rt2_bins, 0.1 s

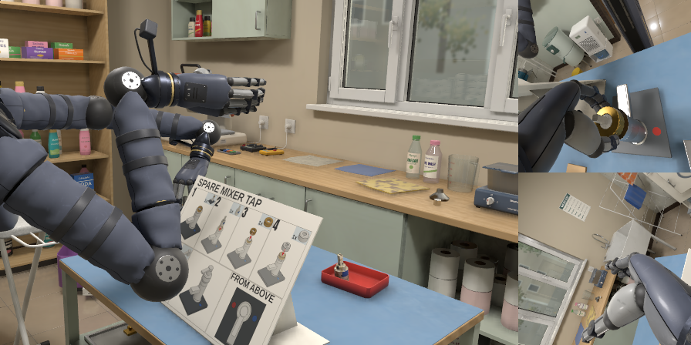R 522 -142 503, 79 60 10, 61 -78 -17, 96, tips 15 -12 123, 21 106 124, 4 106 125, -13 107 122, -28 104 102. L 555 204 148, 0 0 -100, 78 63 0, 43, tips 15 -18 124, 23 -76 125, 6 -75 125, -10 -43 56, -22 -42 51. Base. Camera 81 -1023 527, 49 85 -21, 87 -49 3

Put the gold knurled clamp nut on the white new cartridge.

0 128 128 128 128 128 128 0 128 128 128 128 128 128 128 128 128 128 128 128 128 128 128 127 128 128 127 128 130 174 128 131 128 128 126 128 128 126 128 128 128 128 128 128 128 128 128 128
